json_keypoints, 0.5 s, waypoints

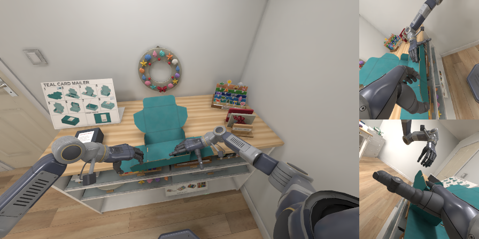R 480 -93 814, -5 47 -88, -1 88 47, 84, tips 123 19 41, 26 140 102, 4 96 127, -13 91 122, -32 92 108. L 404 151 927, 2 -3 -100, -39 92 -4, 66, tips 15 -6 125, 21 -87 125, 4 -87 125, -13 -88 122, -27 -88 110. Base. Camera 116 -13 1431, 73 -11 -67, -15 -99 0
{"right": {"points": [486.2, -149.1, 920.2, 481.0, -139.0, 789.9, 479.9, -47.1, 838.6], "thumb": [123.4, 18.8, 40.9], "index": [26.0, 139.7, 101.6], "middle": [3.6, 95.9, 126.8], "ring": [-12.8, 91.2, 121.6], "little": [-32.4, 91.8, 108.2]}, "left": {"points": [402.2, 154.7, 1046.7, 387.6, 190.5, 925.2, 421.3, 111.4, 928.3], "thumb": [15.3, -6.2, 124.6], "index": [21.0, -87.4, 125.3], "middle": [4.2, -87.1, 125.2], "ring": [-12.6, -88.4, 121.9], "little": [-27.3, -88.1, 109.5]}, "base": [0.0, 0.0, 0.000]}

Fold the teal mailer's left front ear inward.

{"right": {"points": [485.7, -148.5, 917.5, 480.5, -138.1, 787.5, 479.5, -47.1, 835.5], "thumb": [123.0, 18.4, 41.5], "index": [26.1, 139.5, 100.9], "middle": [4.9, 93.4, 123.9], "ring": [-12.8, 91.0, 121.6], "little": [-32.4, 91.8, 108.3]}, "left": {"points": [314.9, 222.4, 1000.8, 298.8, 257.7, 879.4, 333.3, 179.3, 882.3], "thumb": [15.2, -6.6, 124.6], "index": [21.0, -87.1, 125.3], "middle": [4.2, -87.6, 125.3], "ring": [-12.6, -88.2, 121.9], "little": [-27.7, -89.5, 108.7]}, "base": [-0.1, 0.0, 0.000]}
